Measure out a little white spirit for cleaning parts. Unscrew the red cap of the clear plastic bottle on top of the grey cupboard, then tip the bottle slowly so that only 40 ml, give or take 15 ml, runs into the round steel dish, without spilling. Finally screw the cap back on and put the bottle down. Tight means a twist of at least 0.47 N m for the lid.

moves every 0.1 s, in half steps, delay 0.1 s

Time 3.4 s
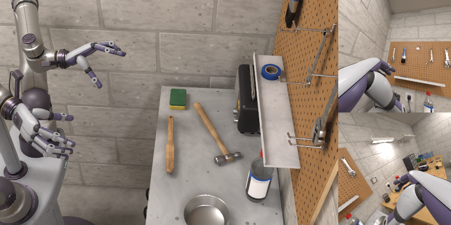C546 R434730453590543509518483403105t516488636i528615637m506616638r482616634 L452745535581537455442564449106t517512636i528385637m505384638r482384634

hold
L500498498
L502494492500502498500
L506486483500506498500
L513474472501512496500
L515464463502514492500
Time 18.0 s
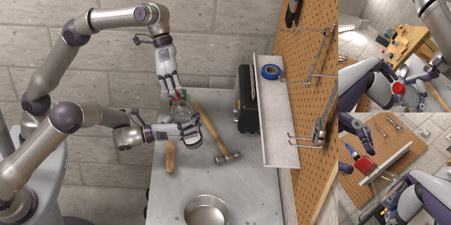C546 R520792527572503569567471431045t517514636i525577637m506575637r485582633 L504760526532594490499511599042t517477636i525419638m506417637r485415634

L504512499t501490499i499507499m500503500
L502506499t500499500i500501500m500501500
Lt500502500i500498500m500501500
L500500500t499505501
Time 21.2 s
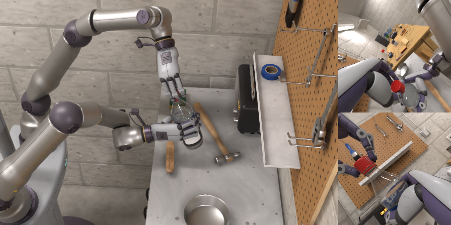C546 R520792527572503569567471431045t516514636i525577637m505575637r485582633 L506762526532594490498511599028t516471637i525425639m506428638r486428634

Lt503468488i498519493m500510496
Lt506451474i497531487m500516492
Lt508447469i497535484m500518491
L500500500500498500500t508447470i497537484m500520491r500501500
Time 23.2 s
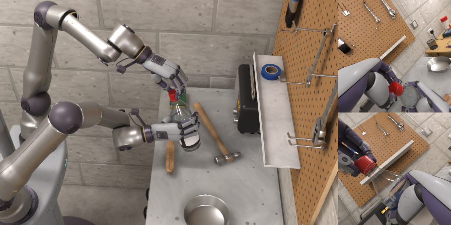C546 R519792528571504570568471433038t515516636i524572636m506569636r486577633 L505763525532594489414534538019t499466634i524431637m506428638r487434634

L501498504475420508500t533463484i498519493m500517493
L501498502473410510500t531465485i498519493m500516493
L503500497470402511500t515460480i497530488
L503498497469396511500t504458479i497535485m500508496
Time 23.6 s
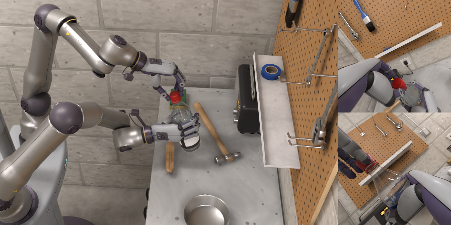C546 R520792526572503570567472432037t519518636i525573636m505569636r486576633 L505762526532594489408529473020t528467636i525423639m505437635r487434634

Rt498517499i500490498m500497499 L503498497467394510500t500454476i497538483
L503498497471406509500t499451473i497540482m500505498
R498500501t496517498i500490498m500498499r500499500 L503500497477426509500t499451472i497541481
L501500496484448506500t499452473i497540481
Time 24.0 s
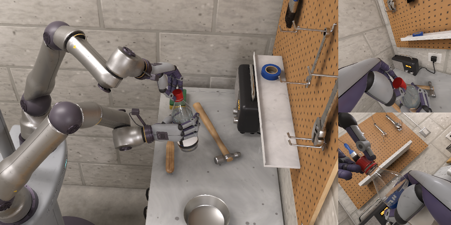C546 R520792527572503569568473431038t519518637i525574636m505569636r486575633 L505762525533594490448509415018t529466636i525423639m506439634r487434634

Lt499455475i497538483m500504498
Lt498457478i497535486m500503499
Lt497460480i497536485m500503499
L500500500500498500500t497461481i497537484m500503499
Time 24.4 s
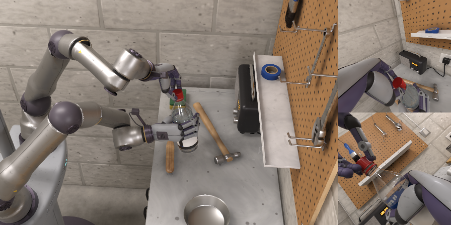C546 R520791527572503569567473431037t516519636i525575636m505570635r486575633 L505762525533594490462503407019t527465635i525422639m506438635r487434634

Lt497462482i497537485m500503499
hold
Lt498463482i497536485m500503499
Rt500516498i500489498r500498500
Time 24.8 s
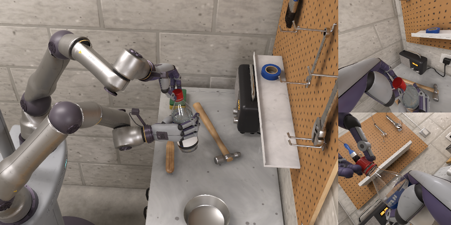C546 R520791527572503569567473431037t516519636i525575636m506570635r486575633 L505762525533594490463503407019t524465636i525422639m505437635r487434634

Lt497463482m500503499
hold
Rt500514499i500490498m500498500r500498500 Lt498475490i498525492m500502499
Rt500513499i500491498 Lt502494499i500506499m500501500
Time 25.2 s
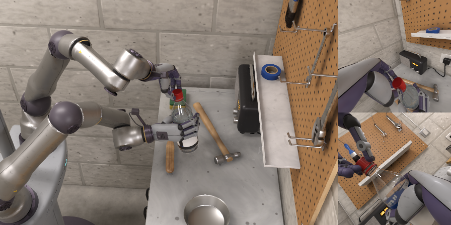C546 R520791527572503569567472431037t516519636i525575636m506570636r486575633 L505762525533594490463503407019t520464635i525422639m506436636r487434634

Rt500512500i500491499m500499500 Lt503501500i500499500m500500499r500499500
Rt500512500i501492499r500498499 Lt503502500i500498500m500499500r500498500
Ri501492499 Li500498500m500498500r500497500
Rt500513499i501491499 Lt501502500i500498500m500498500r500497500
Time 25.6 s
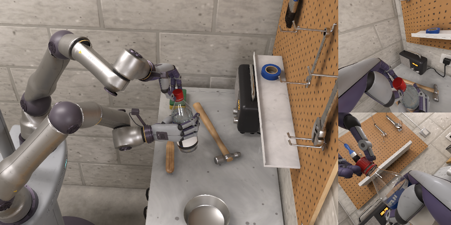C546 R520792527572503569567473431040t516516637i525576637m505570636r486574633 L505762525533594490463503407024t522467636i525419639m506434636r487432634

Ri501492499m500499500r500499500 Lt499508500i500496499m500491501r499491500
Ri501492499 Lt496511501i501493499m500484502r499487500
Rt500512499i501491498 Lt495509501i501495498m500482502
Rt502512499i501491498 Li500499499m500485501
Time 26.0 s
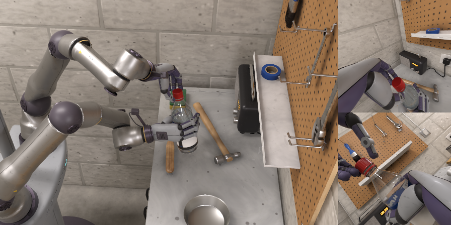C546 R520792527572503569567472431040t515517637i525576637m505570636r486574633 L505762525533594490463503407037t522474636i526415639m506426637r486424634

Ri501490498 L498502501502506500500t497502500i500504500m500497500
Ri501491498 L500502502509524498500i499506500m500503500
Ri501492498r500498499 L499500504517548496500m500505500
Ri501492499 L501500506524572494500
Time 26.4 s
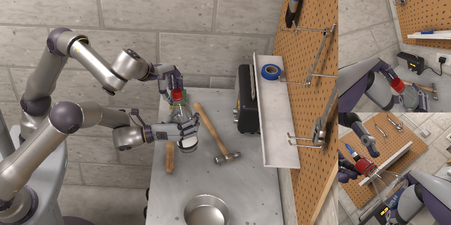C546 R520792527572503569567471431039t515516637i525575636m505570636r486574633 L505762525533594491452508413046t517479636i525416638m506416638r485418634

Rt503512499i501493499 L501500506529588491500i500502500
Ri501492499 L499500506531598491500
Ri501491499 L499500506531598491500
Rt503512500i501492499 L501500506529594491500
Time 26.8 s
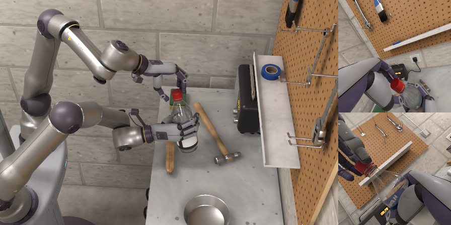C546 R520792527572503569567471431039t516517636i525575637m506570636r486574632 L506762526532594491414525455044t517479636i525418638m505418638r485418634

Ri501492499 L503500503527584490500
Ri501492499m499500500 L503498503523572491500i500502500
Ri501492498 L503496503518558494500
Ri501492498 L505496503516550496500i500501500
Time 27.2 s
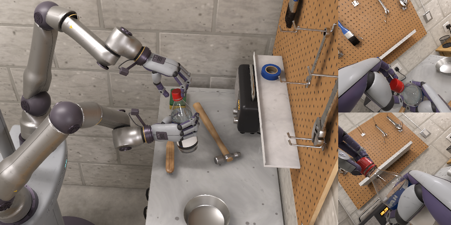C546 R520792527572503569567471431041t516515637i525575637m506570636r486574632 L506762527532594491409533526044t517479636i525419638m506418638r485418634

Ri501492498 L506498501516548496500i500499500
Ri501492499 L505498503516548494500i500499500
Ri501493499 L504496501518548494500
Rt503513499i501493499 L502498499517550496500
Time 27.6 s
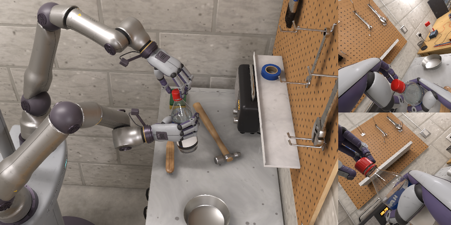C546 R520792527572503569567471431040t516516637i525575637m506570637r486574632 L507762528533594491426532560044t517479636i525418638m505418638r485418634

Ri501492498 L503498497517554496500
Ri501492498 L505498497522566493500
Ri501492499 L505498495527580492500
Ri501492499 L505498495524576494500
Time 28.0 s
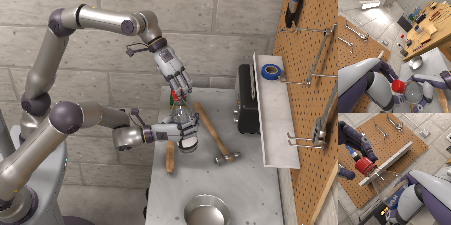C546 R520792527572503569567471431039t516516636i525575636m506570637r486574632 L508761527533594491455524586044t517479636i525418638m505418638r485418634

Ri501492499 L503500497522560495500
Rt503512500i501492499 L500502500513534499500
Ri501492499 L500504502506512501500
Ri501492499
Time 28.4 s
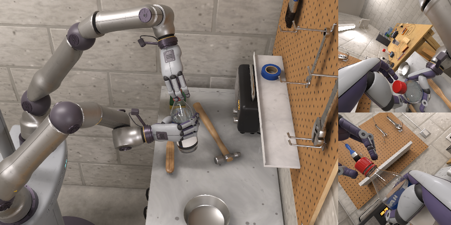C546 R520792527572503569567471431040t516516637i525575637m505570637r486574632 L508761526533594490498511599044t517479636i525418638m505418638r485418634

Ri501492498
Ri501492498 L500500500500500502500t500499500i500502500m500501500r500503500
Ri501492498 L499502504491504512500t500497500
Ri501492499 L496506509481506526500t501482497i499510498m500505499r500505500
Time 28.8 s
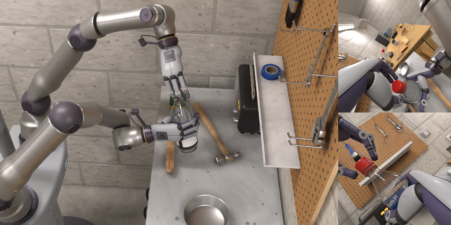C546 R520792527572503569567471431040t516516637i525575636m506570637r486574632 L508761526531594490499511599043t517479636i525419638m506418638r486419634

Rt503513499i501492499 L498508510484506523500t500498500i500503500m500503500r500504500
Ri501492499 L497504503493504511500t499496500i499507500m500508500r501506500
Ri501492498 L498500501i500500501m500505500r500503500
Ri501492498 Lt502476493i499513496m500506498
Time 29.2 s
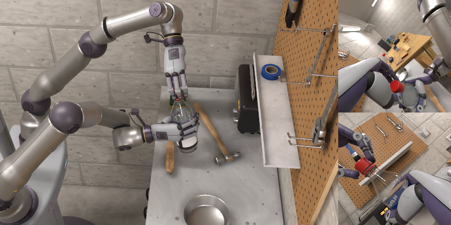C546 R520792527572503569567471431040t517516637i525575637m505570637r486574632 L507762527519596480501520598032t517472636i525424638m505423637r486424634

Ri501492499 Lt505461484i498521492m500509496
Ri501493499 L500500500500498500500t504465485
Ri501492499 L500500500497482503500t504465485i498525492m500514495r500503500
Ri501492498 L498500500494462507500
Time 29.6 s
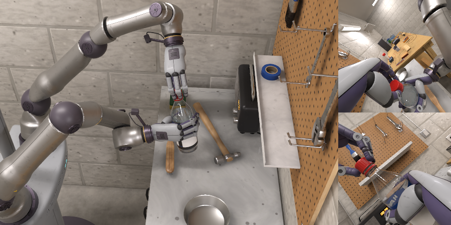C546 R520792527572503569567471431040t517516637i525575637m505570637r486574632 L507762527519596480498521598025t517466635i525425637m506424637r486426634

Ri501492499 L496500501489442512500t505464483i498526490m500515494
Ri501492498 L496502501486428513500t507458479i498529488m500517493
Ri501492499 L498502501486424515500t508454475i497532487m500519493
Ri501492498 L498502500486426513500t509452473i497533486m500519492
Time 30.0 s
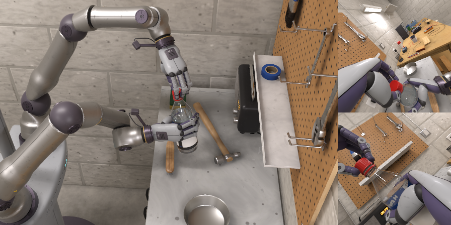C546 R520792527572503569567471431040t517516637i525575636m505570637r486574632 L507762527518596480454526585025t515466635i525426637m506424637r486429634

Ri501492499 L498502501488428514500
Ri501492499m500501500 L496500499488432514500
R500498498500500502500i501493499 L499502498489436512500
Ri501492499m500499499r499498499 L497502497489438512500
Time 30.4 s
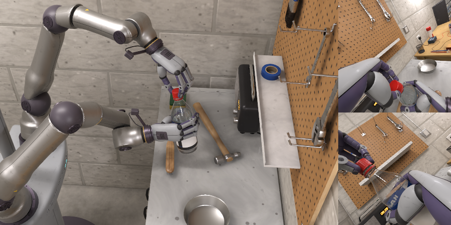C546 R520792527572503569567471431040t516516636i525575637m506570637r486574632 L507762527518596480419526552024t514466635i525426637m505424637r486429634

Ri501492498r499498499 L497502497489438512500
Ri501492498r499499500 L499502498488432514500
Ri501493499r499499500 L500500498488426516500t511452473m500520492
Ri501493499r499499500 L500500498487420518500
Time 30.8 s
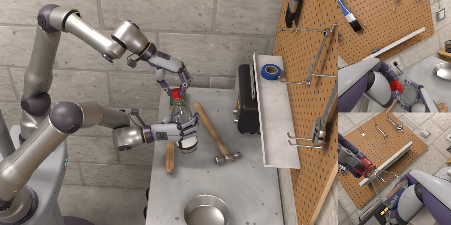C546 R519792527572503569567471431040t516516636i525574636m505570636r486574632 L506762527519596479402519499024t514466635i525426638m506424637r486429634

Ri501493499r499498499 L500500498485408519500
Rt505513500i501493499r499498499 L502500499483402520500
Ri501493499r499498500 L502500499483398520500
Ri501492499r499499500 L502500499485410519500
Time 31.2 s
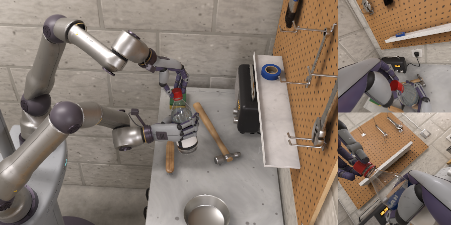C546 R520792527572503569566471431040t516515637i525575637m506570636r486573632 L507761526519596479423502436024t516466636i525425638m505424637r486429634

Ri501492499r499499500 L500500498488430516500
R500498500t504514499i501492498r499498499 L500500500493456511500
Ri501492498r499498500 L498500500499480506500
Ri501492498r499499500 Lt507454474i497532486m500517492
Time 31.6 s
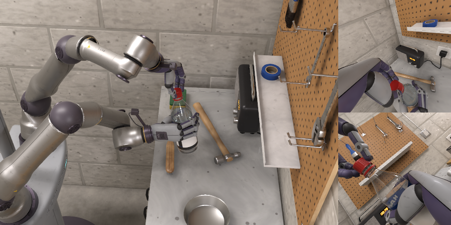C546 R520792527572503569566471431041t516515637i525575637m506570636r486574632 L507761526519596480458490410024t518466636i525425638m505425637r486429634

Ri501493499r499499500
Ri501493499r499498499 L500502500t507452472i497534485m500518492
Ri501493499r499498499 L500500500
Ri501493499r499498499 L500494502t506452472
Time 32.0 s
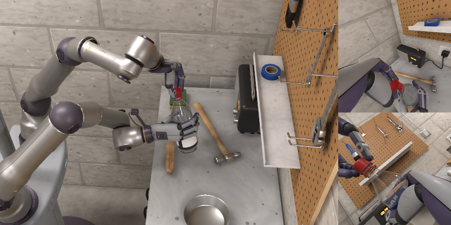C546 R519792527572503569566471431040t517516636i525575637m505570636r486574632 L507762526519596480460489409024t518466636i525425638m506425637r486429634

Ri501493499r499499500 L498490501
Ri501493499r499499500 L498490501
Ri501492499r499499500 L498492501t505457478i498530488m500516494
Ri501492499r499498499 Lt504463482i498526490m500514494
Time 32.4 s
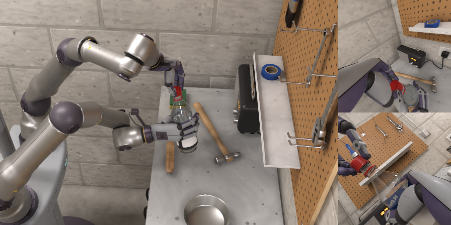C546 R520792527572503569567471431040t517516636i525575637m506570636r486574632 L506760526519596481460489409024t518466636i525425638m506425637r486429634

Ri501492499r499498499 Lt504466485i498524491m500513495
Ri501492498r499498500 Lt504461481i498528490m500515494
Ri501492498r499499500
Ri501492498m500499499r499499500 L500494502t503466485i498525491m500513495
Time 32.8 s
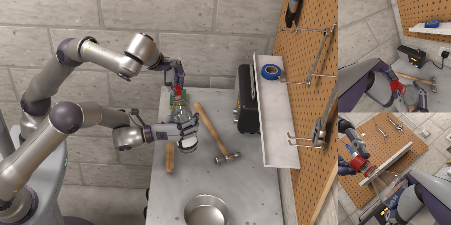C546 R520792527572503569567471431040t517516636i525575637m506570636r486573632 L506759527519596481460489409025t518466636i525425638m506425637r486429634

Ri501493499r499498499 L497486503
Ri501493499r499498499 L495478505
Rt503512500i501493499m500499500r499498500 L495474505498500500500
R501498496501500502500i501493499r499499500 L495476505
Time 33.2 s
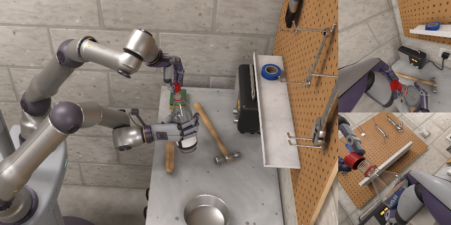C546 R520792527572503569567471431040t518516637i525575637m506570635r486573632 L506756527519596480460489409025t517466636i525425638m506424638r486429634

R503498488507500504500i501493499r499499500 L495484503
R507496479515500508500t502513499i501492499r499498499 L498490501
R510496469522502510500i501492499r499498499
R512496462526502511500i501492498r499499500
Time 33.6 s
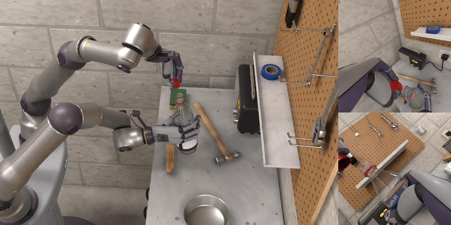C546 R521791523573500569567480429040t518516637i525575637m505570636r486573632 L505753528519596480460489409025t517466636i525425638m506424638r486429634

R512498458530502513500i501493499r499499500
R513496456532504514500i501493499r499499500
R513498456532504514500t502512500i501493499r499498499
R514500458532502514500i501492499r499498499
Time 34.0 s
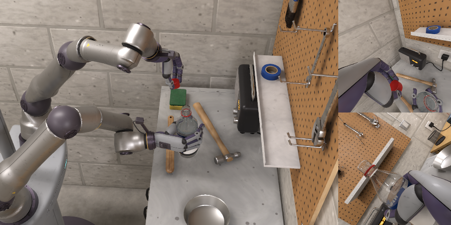C546 R524791514575490566567504425040t517516637i525575637m505570636r486574632 L505753528519596480460489409025t517466636i525425638m505424638r486429634

R514500458530502513500i501492499r499498500
R512502458530502513500t502513499i501492498r499499500
R512504458530504513500i501493498r499499500
R512504460530504512500i501493499r499498499
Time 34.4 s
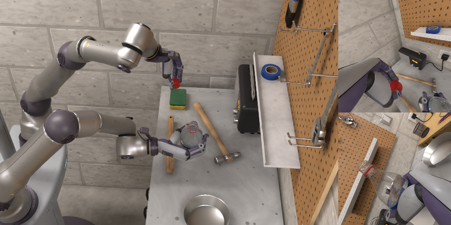C546 R527791505577482562564528428040t516516637i525575637m506570636r486574632 L505753528519596480460489409025t517466636i525425638m505424638r486429634

R512504462530502512500i501493499r499498499
R514508460530502513500t503511500i501492499r499498499
R514508460530502513500i501491499r499499500
R512508462528502513500i501492499r499499500
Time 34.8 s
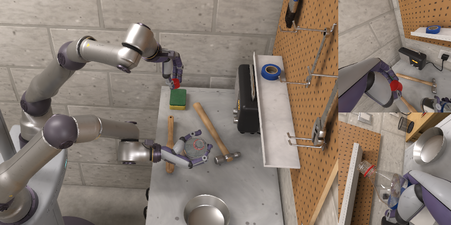C546 R530792496580475555559549436040t516517637i525576637m506570636r486574632 L505753528519596480460489409025t517466636i525425638m505424638r486429634

R512510462528502513500i501493499r499499500
R511512464528504513500i501493499r499498500
R511512464528504511500t504512499i501493499r499498500
R510510467528502511500i501493499r499498499
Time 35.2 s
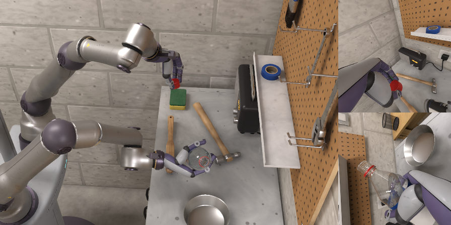C546 R532795487583471547553566447040t516516637i525576637m506570636r486574632 L505753528519596480460489409025t517466636i525425638m506424638r486429634

R509510473526500511500i501493499r499498499
R504510483522500510500i501493499m500498499r499498499
R503514488520502509500i501493499r499499500
R501512494519502507500i501493499r499499500
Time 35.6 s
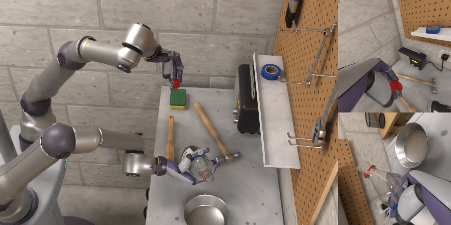C546 R534797482585468541548578461039t516517636i525576637m505570636r486574632 L505753528519596480460489409025t517466636i525425638m506424638r486429634

R502512499517500506500i501493499r499499500
R500510502515500506500i501493499r499498500
R499512504513500505500i501492499r499498500
R499510504513500505500i501492499r499498499
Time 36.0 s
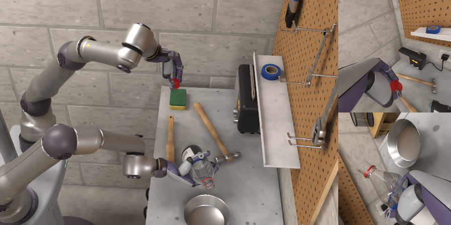C546 R534800481587466537545584471039t516517636i525576637m506570636r486574632 L505753528519596480460489409025t517466636i525425638m505424638r486429634

R499510504513500505500i501492499r499498499
R500506502510500502500i501492499r499498499
R500504502506500501500i501492499r499499500
R500502500505500503500t502519497i499483497m500492500r500501501
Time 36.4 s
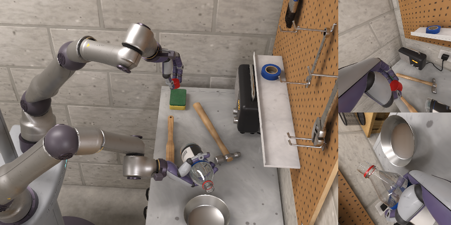C546 R534802482587465534544587477039t516517636i525576637m506570636r486574632 L505753528519596480460489409025t517466636i525425638m505424638r486429634

R500502502
hold
R500500500502500500500t503519497i499484497m500493498r500499500
hold
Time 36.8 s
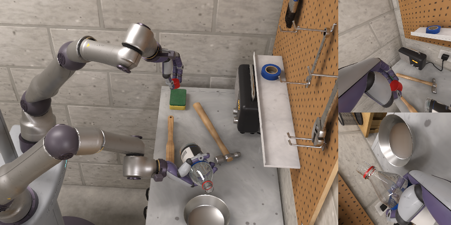C546 R534803482588465534543588479035t515519636i524574637m505567637r486575633 L505753528519596480460489409025t517466636i525425638m505424638r486429634

hold
R500498500501500502500 Lm500514494
hold
hold
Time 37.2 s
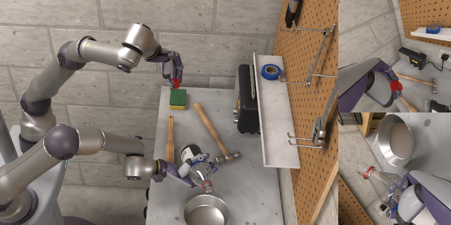C546 R534803482588465533543588479034t514519635i524573637m506566637r486574633 L505753528519596480460489409025t517466636i525425638m506424638r486429634

Rt504520498i499484497m500493498r500499500
hold
hold
hold
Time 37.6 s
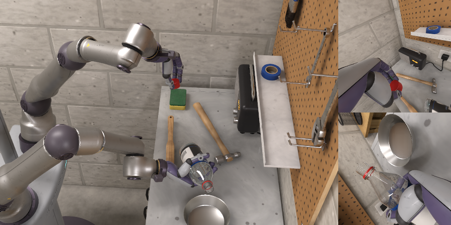C546 R534803482588465533543588479034t514518635i524573638m506565637r486574633 L505753528519596480460489409025t517466636i525425638m505424637r486429634

Rt504522497i499483495m500493497
hold
hold
hold
